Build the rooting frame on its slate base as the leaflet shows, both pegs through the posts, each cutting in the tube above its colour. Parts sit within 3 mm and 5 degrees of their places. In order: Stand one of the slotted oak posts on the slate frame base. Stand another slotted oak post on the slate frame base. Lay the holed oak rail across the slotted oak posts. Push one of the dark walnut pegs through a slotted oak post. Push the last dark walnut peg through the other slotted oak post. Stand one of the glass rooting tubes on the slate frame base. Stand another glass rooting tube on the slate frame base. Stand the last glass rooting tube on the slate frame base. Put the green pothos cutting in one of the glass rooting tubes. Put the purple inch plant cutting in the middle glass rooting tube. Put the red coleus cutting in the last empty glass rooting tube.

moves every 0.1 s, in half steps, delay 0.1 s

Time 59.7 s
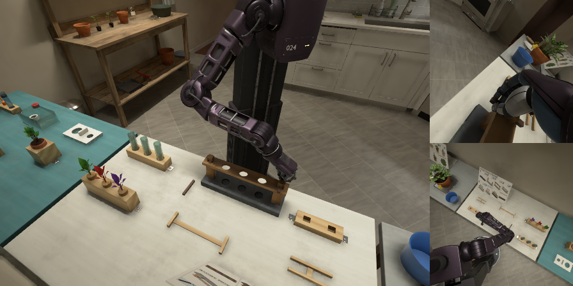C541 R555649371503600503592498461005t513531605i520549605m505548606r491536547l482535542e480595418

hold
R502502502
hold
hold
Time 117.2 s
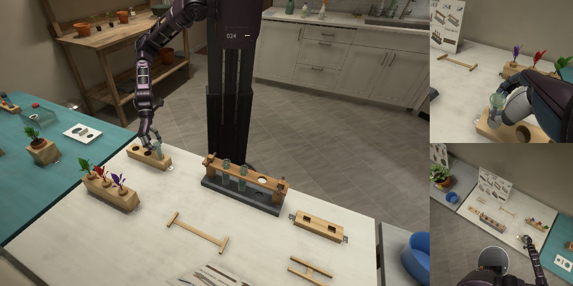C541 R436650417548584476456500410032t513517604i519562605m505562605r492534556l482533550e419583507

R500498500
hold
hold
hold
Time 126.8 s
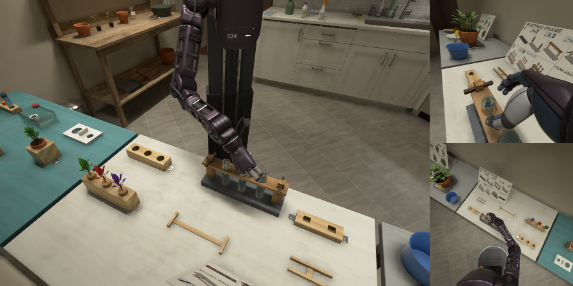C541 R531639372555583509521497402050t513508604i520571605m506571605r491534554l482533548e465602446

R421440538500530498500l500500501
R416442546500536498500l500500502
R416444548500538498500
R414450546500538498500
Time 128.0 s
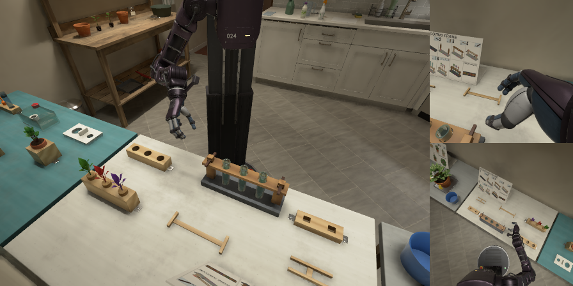C541 R470615395547581465443497418050t513508604i520571605m506571605r491534555l482533550e437603487

R395506530502538500500
R394508528502540500500e494488552
R396512526500540500500
R396518522500540500500
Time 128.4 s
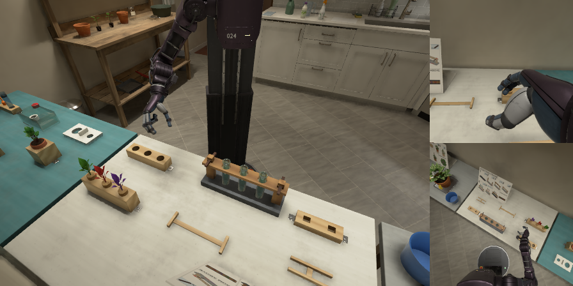C541 R444616401535580452420498440050t513508604i520571605m506571605r491534555l482533550e435599501

R398524519500540500500
R403532513500540500500
R405540507500540500500e518512497
R410546501500540500500e517516483
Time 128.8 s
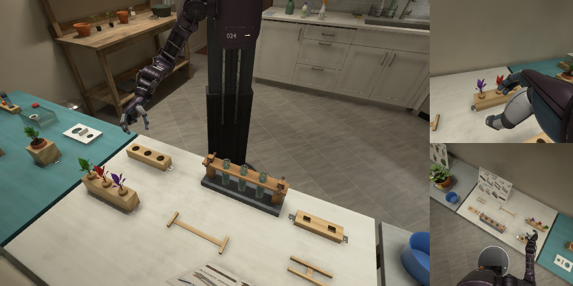C541 R424621404522580444408499462050t513508604i520571605m506571605r491534555l482533550e438601504

R412552498500540500500
R414560492500540500500
R419568486500540500500
R421572482500540500500
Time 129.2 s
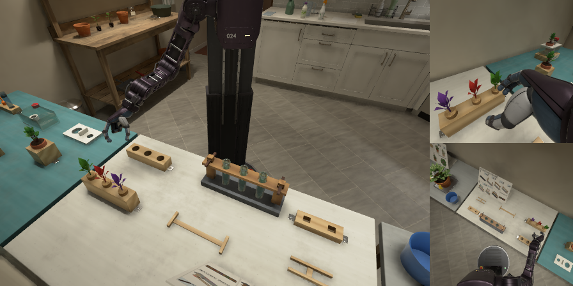C541 R404633403506579440401499490050t513508604i520571605m506571605r491534555l482533550e442605499

R425574480500540500500e522514423
R433570481500538500500e516506421
R441562484500532500500
R457546487500524500500
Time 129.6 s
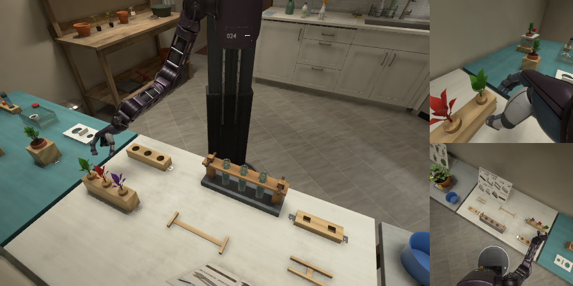C541 R387647398489579440402500518050t513508604i520571605m506571605r491534555l482533550e446608483

R475532492500516500500
R490516497500508500500
hold
hold
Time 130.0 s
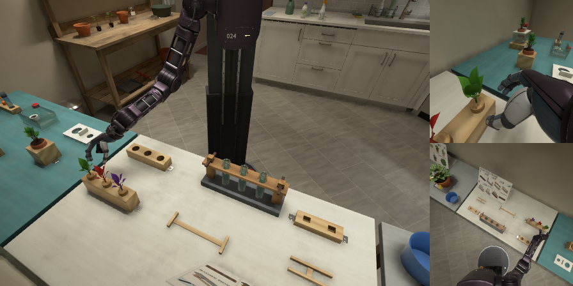C541 R382653397483579441404500527050t513508604i520571605m506571605r491534555l482533550e447607474

hold
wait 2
R502500498
hold
hold
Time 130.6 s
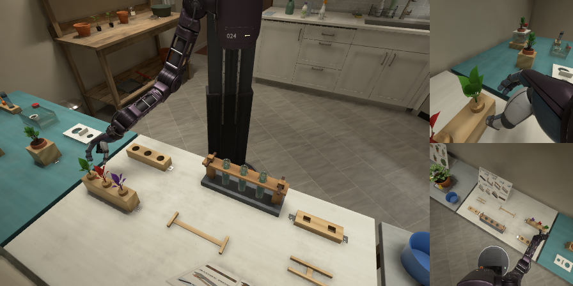C541 R382653397483579441404500527050t513508604i520571605m506571605r491534555l482533550e447607473

hold
R497506486t500503500i500498500m500499500
R492516471t500508500i500496500m500497500r500500499l500500499
R491520465t500502500i500498500m500499500r500500501l501500500
R493520465t500506499i500496500m500496499r500500499l500500499
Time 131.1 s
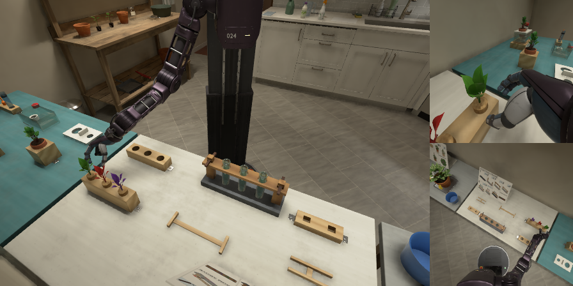C541 R380655393483579441404500527043t513513604i520568605m506569605r491534555l482533550e446605466

R492516469500502500500t500499500i500499500m500498500r500500501l501500500
R494512475t500502500i500496500m500495500
R495510480t500503500i500498500m500499500r500500501
R497508484t500501500i500498500m500497500
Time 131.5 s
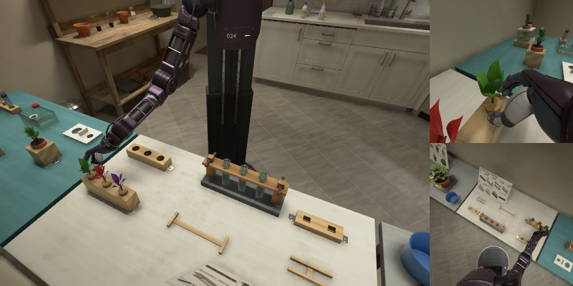C541 R379659387483579441404500528040t513514604i520566605m505566605r492534555l483533550e445601458

R501502490t500504500i500498500r500500499
Rt500499500i500501500m500501500r500500499
Ri500500501m500500501r501500500
Ri500500501r500500501
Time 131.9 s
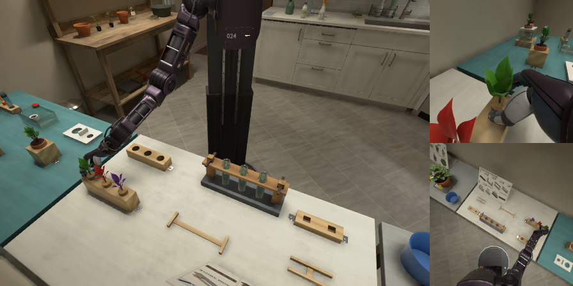C541 R378660384483579441404500528036t513515604i520564606m506565605r492534555l483533550e445599454

R502500502i500499500m500499500
hold
Rt500505500i500493499m500494499
Ri500494500m499495500
Ri500495500m499495500
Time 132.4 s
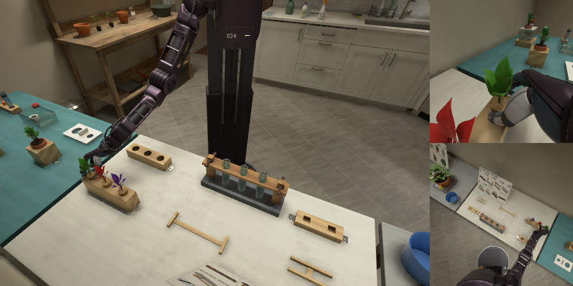C541 R378660384483579441404500528034t513516604i520562605m506563605r492534556l483533550e445598454

Rt500504500i500495500m500495500
Rt500499500i500494500m499500500
Rt500502500i499498500m500499500r500500499
Rt500508498i499498499m499497499r500500498l500500499
